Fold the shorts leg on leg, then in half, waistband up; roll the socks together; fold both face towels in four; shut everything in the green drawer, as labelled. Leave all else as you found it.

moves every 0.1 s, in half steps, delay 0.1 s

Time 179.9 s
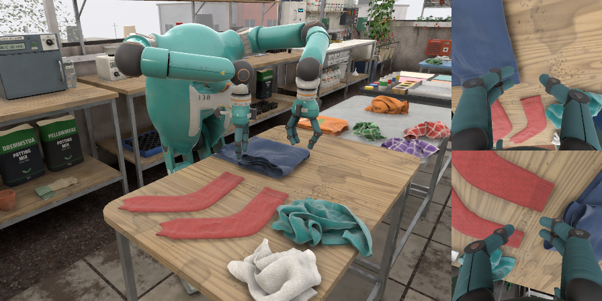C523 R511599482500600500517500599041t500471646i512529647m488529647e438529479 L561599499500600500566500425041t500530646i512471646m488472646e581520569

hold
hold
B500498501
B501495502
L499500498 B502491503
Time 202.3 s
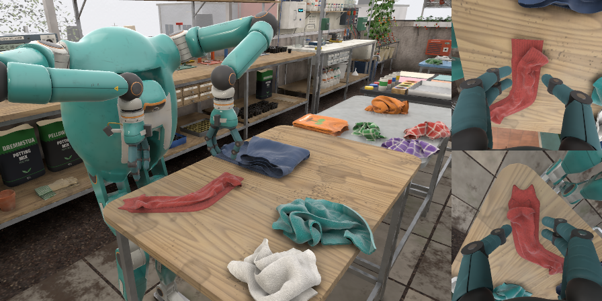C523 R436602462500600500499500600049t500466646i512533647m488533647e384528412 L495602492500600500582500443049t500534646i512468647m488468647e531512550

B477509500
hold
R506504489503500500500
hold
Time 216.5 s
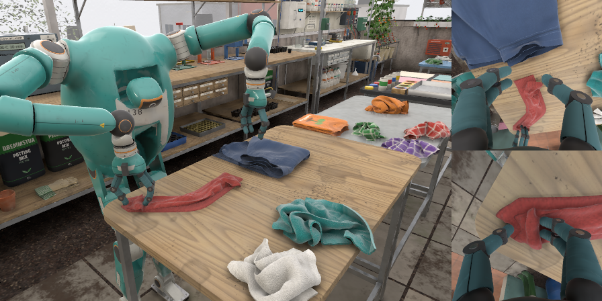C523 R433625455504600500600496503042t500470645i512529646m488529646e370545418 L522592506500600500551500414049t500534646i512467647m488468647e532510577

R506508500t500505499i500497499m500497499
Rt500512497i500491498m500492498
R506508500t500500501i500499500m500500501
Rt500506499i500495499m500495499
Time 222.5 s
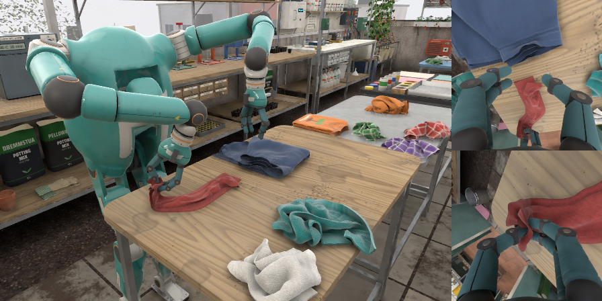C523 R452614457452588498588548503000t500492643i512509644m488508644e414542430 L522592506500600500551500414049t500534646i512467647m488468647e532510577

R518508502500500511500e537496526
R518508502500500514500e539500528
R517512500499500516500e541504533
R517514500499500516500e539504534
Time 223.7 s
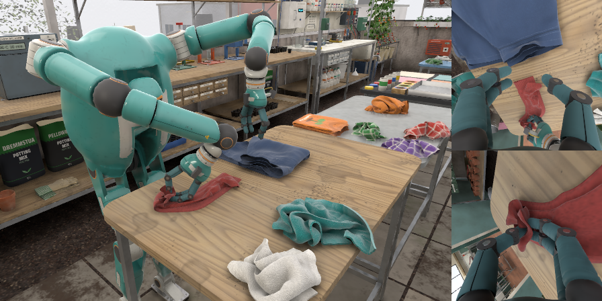C523 R460623457433574498574567502000t500492643i512508644m488508644e432548448 L522592506500600500551500414049t500534646i512467647m488468647e532510577

hold
hold
hold
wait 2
R503500500500500494500
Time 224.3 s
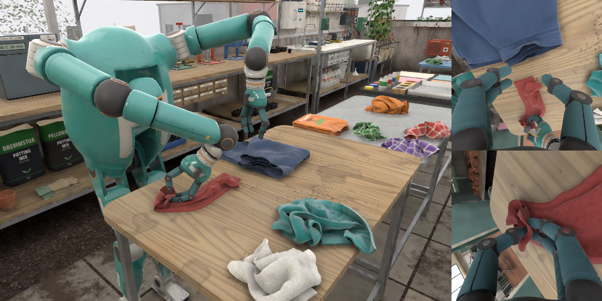C523 R460623457433574498574567502000t500492643i512508644m488508644e432548448 L522592506500600500551500414049t500534646i512467647m488468647e532510577

R506500500500500492500
R506498500500500489500t500518490
R506498500500500489500t500517492i500488495m500489496
R504498499500500489500t500515492i500489495m500490496
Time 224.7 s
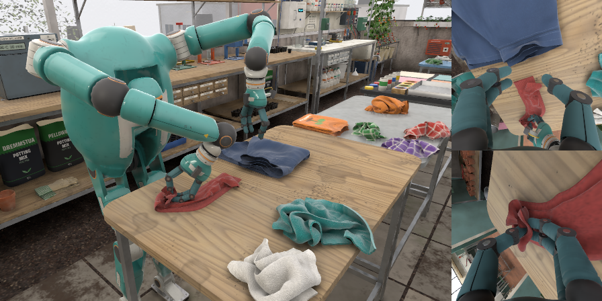C523 R461623457438579498579562502000t500492643i512508644m488508644e430546445 L522592506500600500551500414049t500534646i512467647m488468647e532510577

R504500501501500487500t500512494i500491496m500492497
R504500499500500486500t500509496i500494498m500494498
R504500499500500486500t500507497i500495499m500496499
R503498500500500486500t500504499i500497500m500498500
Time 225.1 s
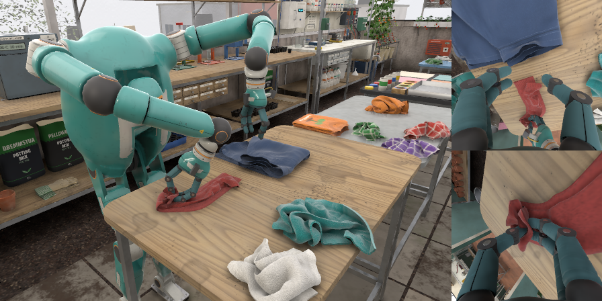C523 R462623457446584498584554502000t500492643i512509645m488508645e427544441 L522592506500600500551500414049t500534646i512467647m488468647e532510577

R503498500501500484500t500497501i500502501m500503501
R503500500501500484500t500493502i500505501m500506502
R500500500501500484500t500492502i500506501m500507502
R500498500502500482500t500491501i500507500m500507501
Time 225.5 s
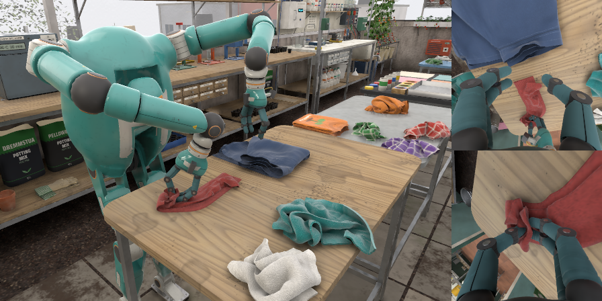C523 R463623457456590499590544503008t500487645i512512646m488512646e422542436 L522592506500600500551500414049t500534646i512467647m488468647e532510577

R500498500502500482500t500495500
R500498500502500482500t500496500i500504500m500503500
R500498500500500480500t500497500i500504500m500504500
R499498499500500480500e470486479
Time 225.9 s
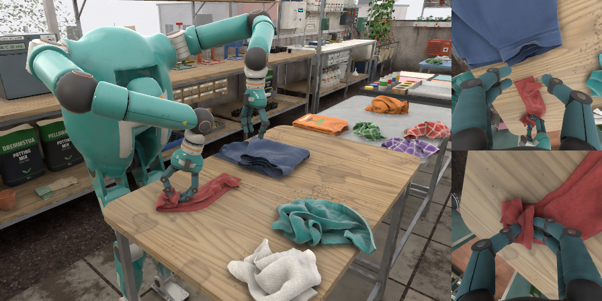C523 R463622457470595499595530503020t500481645i512518646m488518647e416540431 L522592506500600500551500414049t500534646i512467647m488468647e532510577

R497498500502500482500t500496500i500504500m500504500
R497490500502500482500t500496500i500504500m500504500
R494480500502500482500t500496500i500504500m500504500
R487462499502500482500t500494500i500506500m500506500
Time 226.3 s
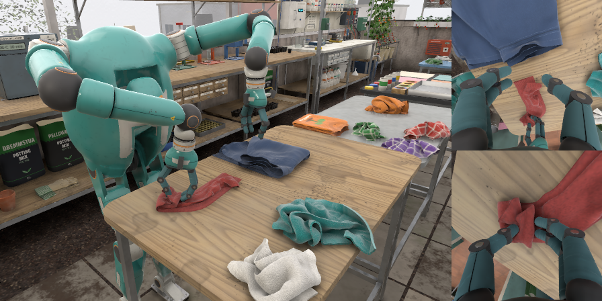C523 R463621457484599500599516503029t500476646i512522646m488522647e408537426 L522592506500600500551500414049t500534646i512467647m488468647e532510577

R482454498500500483500
R482468498500500483500
R482490498500500483500
R483500500502500482500
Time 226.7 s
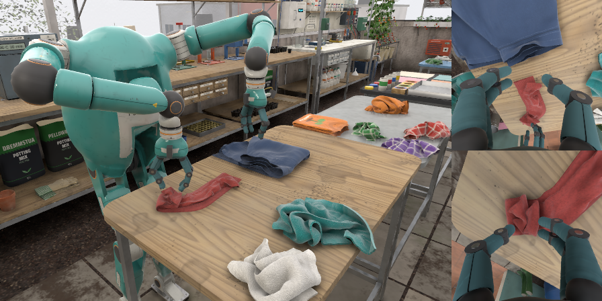C523 R460613457497600500600503503039t500471646i512527646m488527647e398533422 L522592506500600500551500414049t500534646i512467647m488468647e532510577

R483502500502500482500
R484502499501500484500
R484500499500500486500
R483502500500500486500
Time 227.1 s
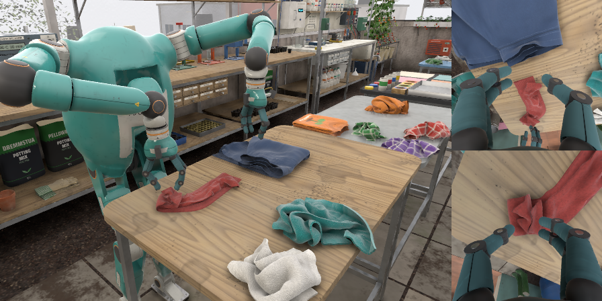C523 R456614457510599500599490503039t500471646i512528646m488527647e389533419 L522592506500600500551500414049t500534646i512467647m488468647e532510577

R483502500500500486500
R484502499501500487500
R484502499501500487500i500501500m500501500
R486502500501500487500
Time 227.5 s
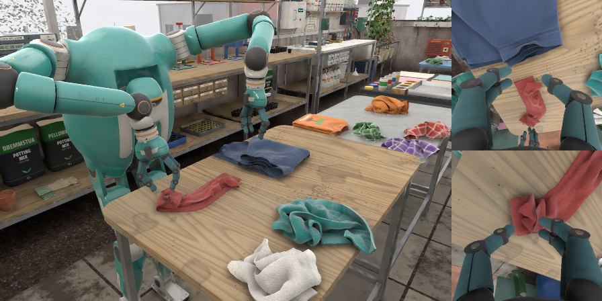C523 R453614457521598501598479503039t500471646i512528646m488527647e381534417 L522592506500600500551500414049t500534646i512467647m488468647e532510577

R486504500500500489500e470498496
R486504497500500489500
R487502499501500490500
hold
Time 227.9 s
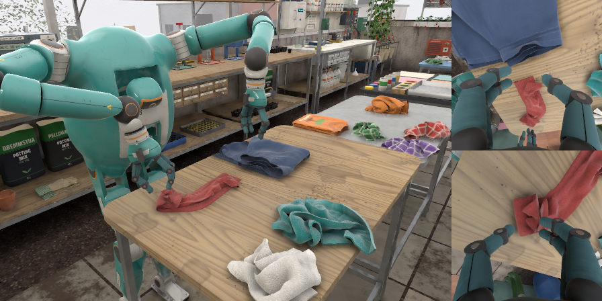C523 R450614456529596501596471503040t500471646i512528646m488528647e374534417 L522592506500600500551500414049t500534646i512467647m488468647e532510577

R497500500
hold
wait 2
R497500500 B501501500
R494500497 B501503500
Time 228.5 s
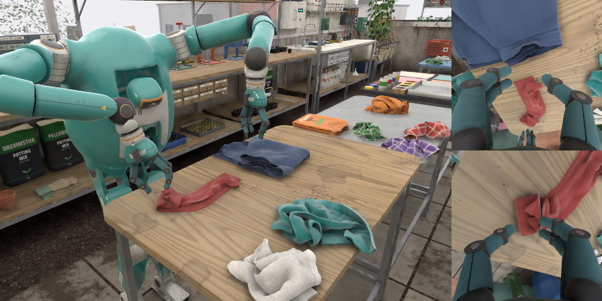C523 R449614456531595501595469503040t500471646i512528646m488528647e373534417 L522592506500600500551500414049t500534646i512467647m488468647e532510577

R490502496 B502505500
R486500494 B503507500
R480500491 B504509500
R479502490 B504511500
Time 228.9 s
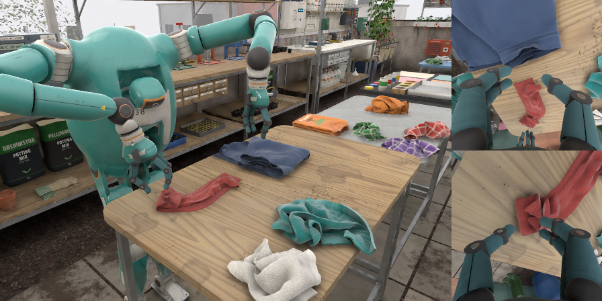C523 R449614456531595501595469503040t500471646i512528646m488528647e373533418 L525592507500600500551500414049t500534646i512467647m488468647e535510578

R476502490 B505512500
R473500490 B506513500
R472500489 B506513500
R473500487 B506514500
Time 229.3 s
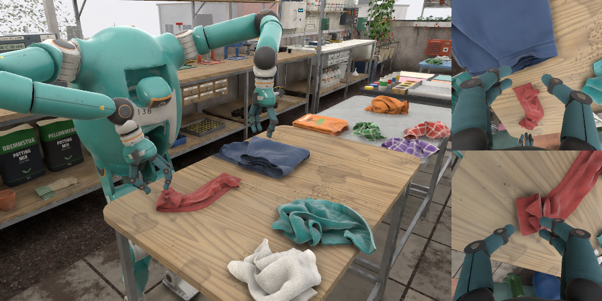C523 R449615456531595501595469503040t500471646i512528646m488528647e372532420 L531592509500600500551500414049t500534646i512467647m488468647e540510581

R470500487 B506514500
R470500487 B506514500
R472500489 B505514500
R476500490 B505513500
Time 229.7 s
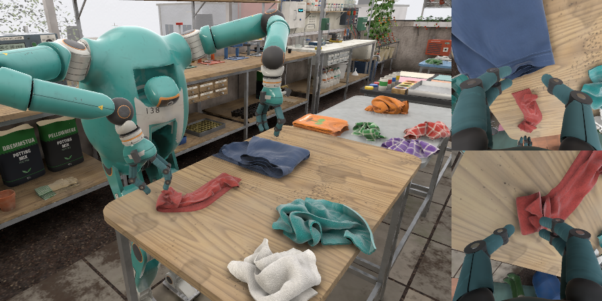C523 R449615456531595501595469503040t500471646i512528646m488528647e370530424 L537592512500600500551500414049t500534646i512467647m488468647e547510583

R476500490 B505511500
R479500490 B504510500
R482502493 B504508500
R487500496 B503507500
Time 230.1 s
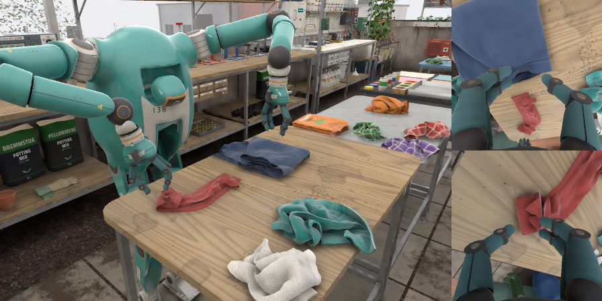C523 R449615456531595501595469503040t500471646i512528646m488528647e370528427 L542592514500600500551500414049t500534646i512467647m488468647e551510585

R490500496 B502505500
hold
hold
R499500499
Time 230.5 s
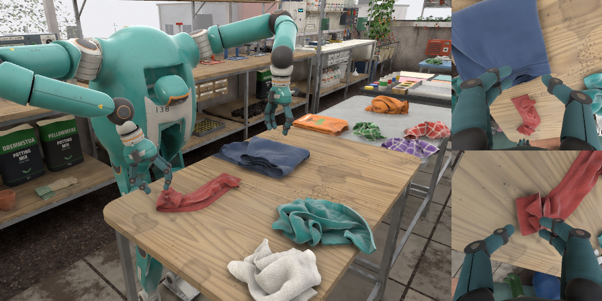C523 R449615456531595501595469503040t500471646i512528646m488528647e370527428 L543592514500600500551500414049t500534646i512467647m488468647e553510585

hold
hold
hold
hold
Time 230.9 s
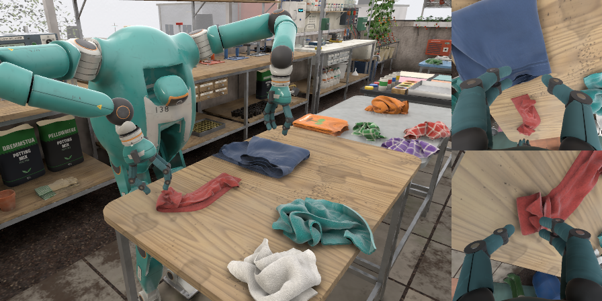C523 R449615456531595501595469503040t500471646i512528646m488528647e369527428 L543592514500600500551500414049t500534646i512467647m488468647e552510585

hold
R500502500
R501506501500500503500
R503508500
R503508500500500503500
R504512501500500506500
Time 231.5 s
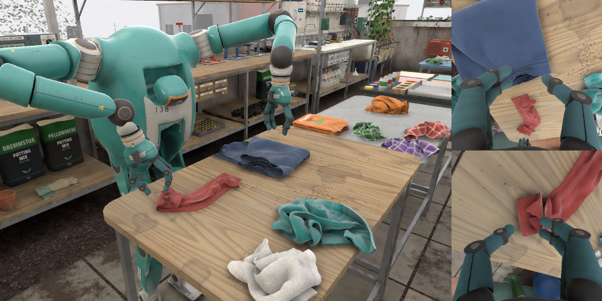C523 R449616456529596501596471503040t500471646i512528646m488528647e371528427 L543592514500600500551500414049t500534646i512467647m488468647e552510585

R504514501499500507500
R506516500499500507500
R507518501499500507500
R506518503500500508500
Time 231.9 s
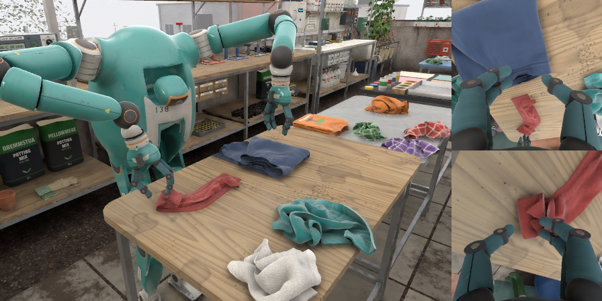C523 R450619456524597501597476503040t500471646i512528646m488528647e376531426 L543592514500600500551500414049t500534646i512467647m488468647e552510585

R504518501501500507500i500499500
R506516500500500506500
R504516501499500507500
R504512501
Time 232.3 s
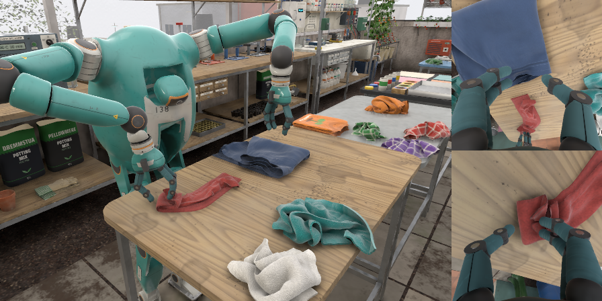C523 R451623457519598501598481503040t500471646i512528646m488528647e381534426 L543592514500600500551500414049t500534646i512467647m488468647e552510585

R504510501500500503500
R503508500500500503500
R503508500500500503500
R501506501500500503500i500501501
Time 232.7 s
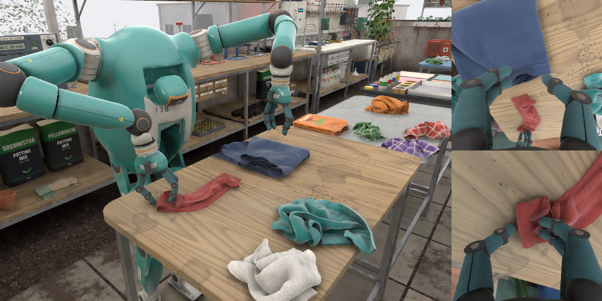C523 R452625457517599500599483503039t500471645i512527646m488528647e383535425 L543592514500600500551500414049t500534646i512467647m488468647e552510585

R500506500
R500506500
hold
Ri500501500m500501500
R503506500t500504499i500497499m500497499
R503506500501500499500t500510498i500493499m500493499
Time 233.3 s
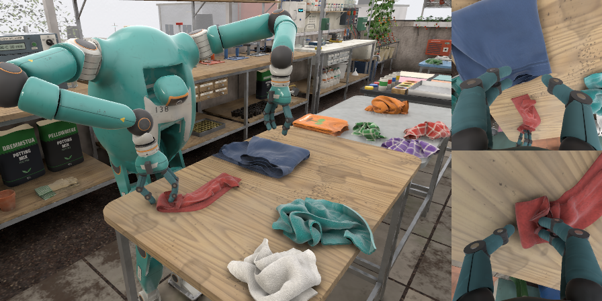C523 R452625457516599500599484503038t500471645i512526646m488527646e383535425 L543592514500600500551500414049t500534646i512467647m488468647e552510585

R504506501500500497500t500517495i500488497m500488497
R503504500t500517494i500486497m500487497
R503504500501500499500t500520492i500482495m500482495
R501504499500500497500t500513495
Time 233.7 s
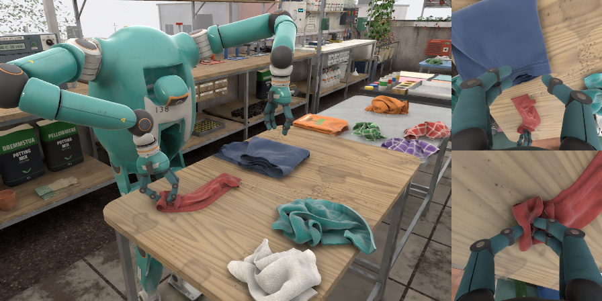C523 R453625457518598501598482503007t500490639i512514643m488514643e383535425 L543592514500600500551500414049t500534646i512467647m488468647e552510585

R501504499500500497500t500508498i500490497m500490498
R500504500t500504500i500493499m500493499
R500504500500500497500t500503500i500494499m500495499
R503504500501500496500t500505499i500493499m500494499
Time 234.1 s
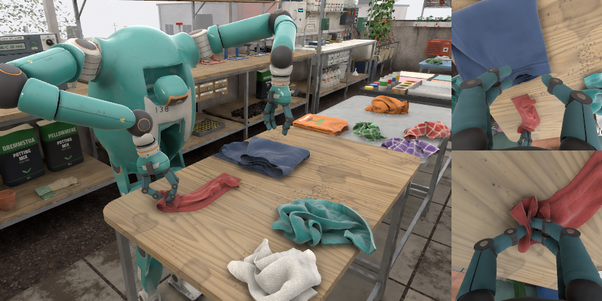C523 R454625457521598500598479504004t500491641i512512644m488512644e382536425 L543592514500600500551500414049t500534646i512467647m488468647e552510585

R503504500501500496500t500505499
R503504500500500494500t500508497i500492497m500492498
R503506500500500494500t500512495i500489496m500489496
R504506501500500494500t500514494i500487495m500488495
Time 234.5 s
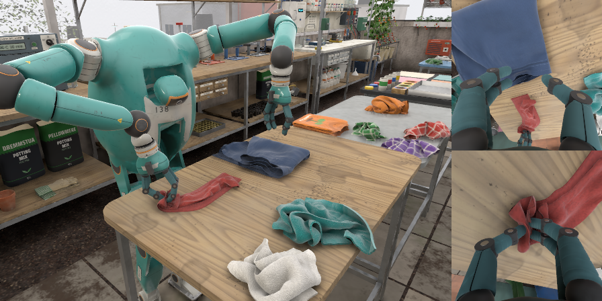C523 R455625457525597501597475504003t500491641i512511644m488511644e381536426 L543592514500600500551500414049t500534646i512467647m488468647e552510585

R504504501501500493500t500515493i500486495m500486495
R503506500500500492500t500515492i500486494m500486494
R503506500500500492500t500516492i500485493m500485494
R503506500
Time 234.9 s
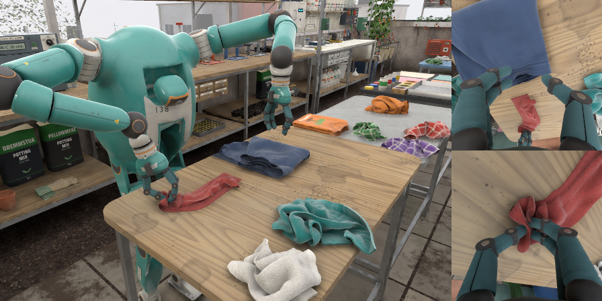C523 R456625457530595501595470504002t500492642i512510645m488511645e378537426 L543592514500600500551500414049t500534646i512467647m488468647e552510585

hold
hold
hold
R500508500
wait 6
R501502499501500504500
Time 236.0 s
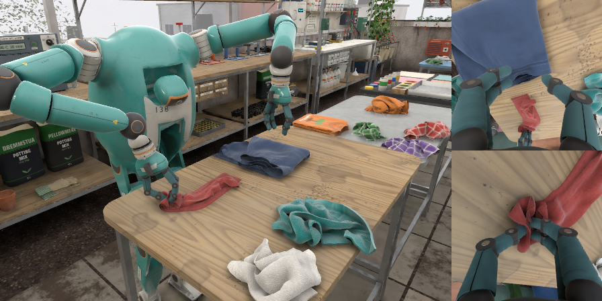C523 R456625457531595501595469504002t500492642i512510645m488511645e378537426 L543592514500600500551500414049t500534646i512467647m488468647e552510585

R503496500500500508500
R503494500500498508500
R504490499500498508500m500484493
R506488500499498510500i500484493
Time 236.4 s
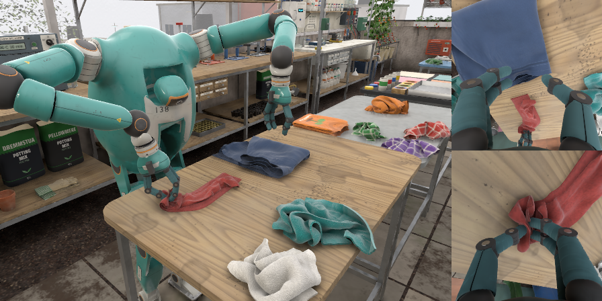C523 R456623457525597501597475504002t500492642i512510645m488511645e381535425 L543592514500600500551500414049t500534646i512467647m488468647e553510585

R506486500499496510500
R506486500500496511500
R506484500500496514500t500517491
R510484501499496516500
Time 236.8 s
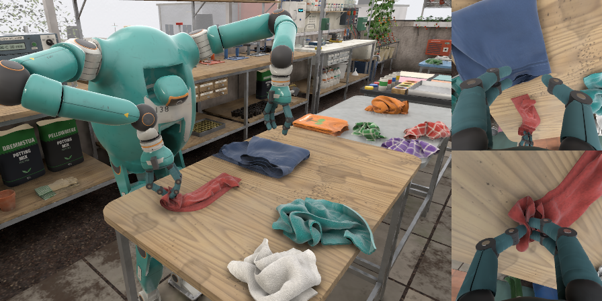C523 R457620457517599501598483507001t500492642i512510645m488510645e387533425 L543592514500600500551500414049t500534646i512467647m488468647e552510585

R511484503497494517500e544484499
R511484503498492518500e548482500
R511484503497492520500
R516486504496492521500
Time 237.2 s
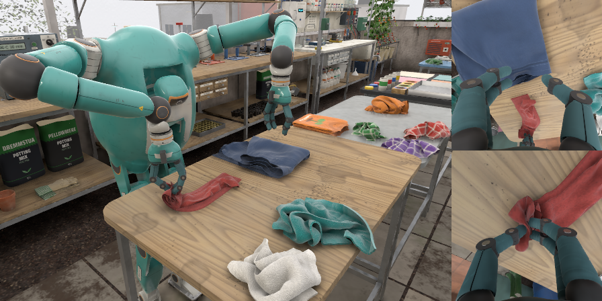C523 R459617457503600500599497513001t500492642i512510645m488510645e397530425 L543592514500600500551500414049t500534646i512467647m488468647e553510585

R521484504496490521500
R521486504496490524500
R523488506496490524500
R524492507496488524500
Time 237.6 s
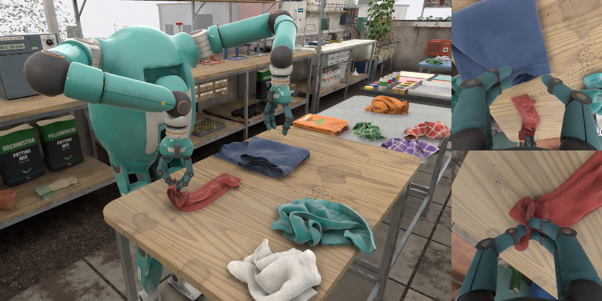C523 R464613458486599496597515520001t500492642i512509645m488510645e411529427 L543592514500600500551500414049t500534646i512467647m488468647e553510585

R523494509494488525500
R523498509494488525500
R524500510493486524500
R523504511491486523500
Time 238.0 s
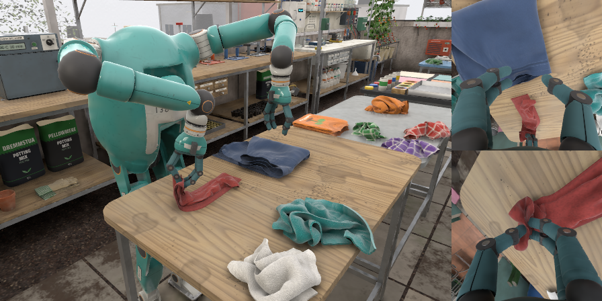C523 R468613460468594490590533528001t500492642i512509645m488510645e426530433 L543592514500600500551500414049t500534646i512467647m488468647e553510585

R523504511490486521500
R523506511490488521500
R520508511491488520500
R518508510493488518500
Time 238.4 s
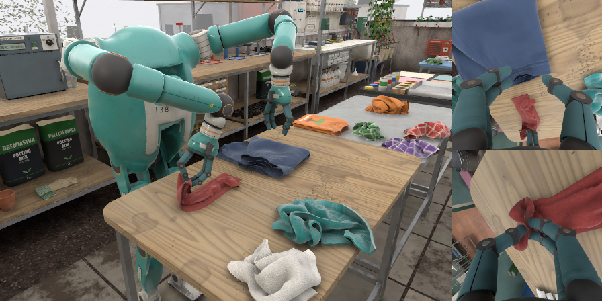C523 R473614462455587480580549534000t500492642i512509645m488509645e440533441 L543592514500600500551500414049t500534646i512467647m488468647e553510585

R517508509493488516500i500485493
R516510510493490516500
R511510509494490514500
R510512507493490513500
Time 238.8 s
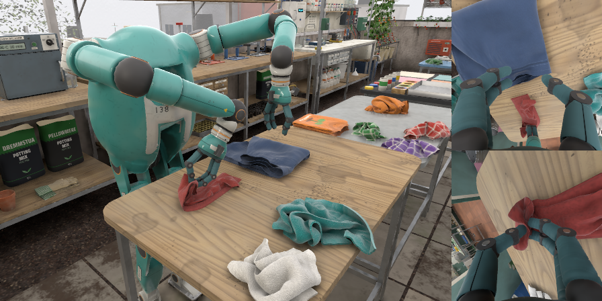C523 R476615464447580472571560538000t500492642i512509645m488509645e448536449 L543592514500600500551500414049t500534646i512467647m488468647e553510585

R510514507493492510500
R507516507494492508500e524506530
R506516506496494507500e524502530
R507514504496494507500e521502527
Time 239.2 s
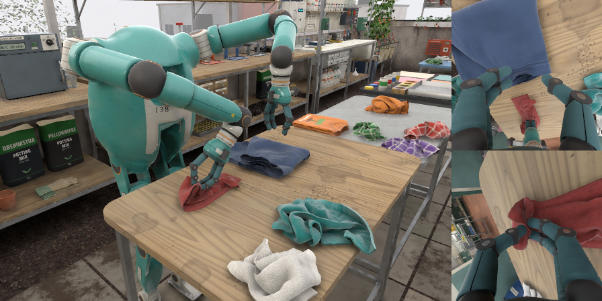C523 R478618465443575465564567538000t500492642i512509645m488509645e454538455 L543591514500600500551500414049t500534646i512467647m488468647e552510585

R504516504496496507500e520506526
R504514504497496506500e514508520
R504510501499496504500
hold
